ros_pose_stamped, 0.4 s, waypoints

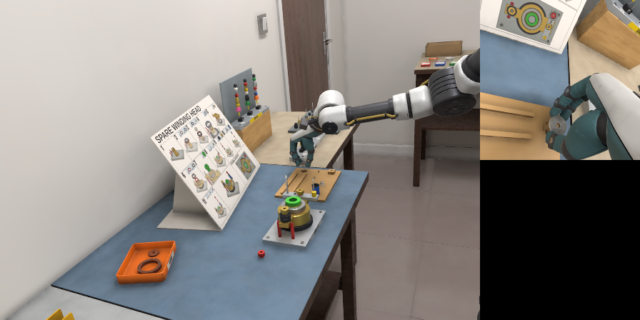R 428 -647 42, 0 -1 -100, 69 -73 1, 19, tips 15 30 124, 24 63 125, 7 66 125, -10 43 56, -22 42 51. Base. Camera 550 590 567, 6 -93 -37, -99 -1 -13
pose: {position: {x: 0.4282, y: -0.6473, z: 0.0420}, orientation: {x: 0.929, y: 0.370, z: 0.000, w: 0.007}}
gripper: {position: 0.0194}
thumb: {thumb_x: 0.0152, thumb_y: 0.0298, thumb_z: 0.1243}
index: {index_x: 0.0235, index_y: 0.0625, index_z: 0.1254}
middle: {middle_x: 0.0065, middle_y: 0.0659, middle_z: 0.1250}
ring: {ring_x: -0.0100, ring_y: 0.0430, ring_z: 0.0556}
little: {little_x: -0.0219, little_y: 0.0417, little_z: 0.0505}
base: {forward: 0.0000, left: 0.0000, turn_left: 0.000}

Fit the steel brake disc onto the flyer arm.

pose: {position: {x: 0.4431, y: -0.5934, z: 0.0814}, orientation: {x: 0.843, y: 0.538, z: 0.002, w: 0.006}}
gripper: {position: 0.0048}
thumb: {thumb_x: 0.0161, thumb_y: 0.0381, thumb_z: 0.1223}
index: {index_x: 0.0230, index_y: 0.0585, index_z: 0.1242}
middle: {middle_x: 0.0064, middle_y: 0.0614, middle_z: 0.1234}
ring: {ring_x: -0.0102, ring_y: 0.0433, ring_z: 0.0556}
little: {little_x: -0.0210, little_y: 0.0409, little_z: 0.0510}
base: {forward: 0.0006, left: 0.0000, turn_left: 0.000}
